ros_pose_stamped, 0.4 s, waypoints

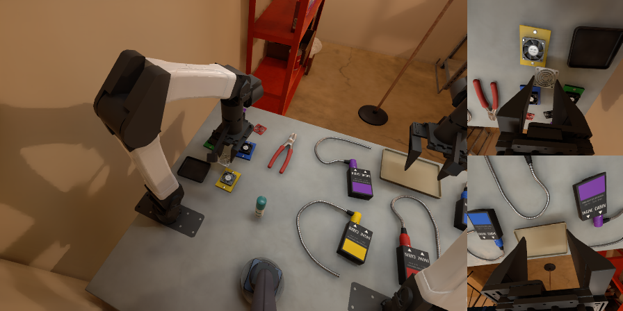R 398 -295 119, -4 -2 -100, -1 100 -2, 75. L 267 217 59, 0 -1 -100, 10 99 -1, 39. Camera -94 30 635, 53 24 -81, 41 -91 0
right_pose: {position: {x: 0.3980, y: -0.2953, z: 0.1186}, orientation: {x: 0.003, y: -1.000, z: 0.010, w: 0.021}}
right_gripper: {position: 0.0750}
left_pose: {position: {x: 0.2669, y: 0.2166, z: 0.0592}, orientation: {x: 0.050, y: 0.999, z: -0.005, w: 0.001}}
left_gripper: {position: 0.0389}

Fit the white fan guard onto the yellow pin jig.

right_pose: {position: {x: 0.3980, y: -0.2951, z: 0.1186}, orientation: {x: 0.003, y: -1.000, z: 0.010, w: 0.021}}
left_pose: {position: {x: 0.2296, y: 0.1900, z: 0.0498}, orientation: {x: 0.036, y: 0.999, z: -0.003, w: -0.008}}
left_gripper: {position: 0.0348}
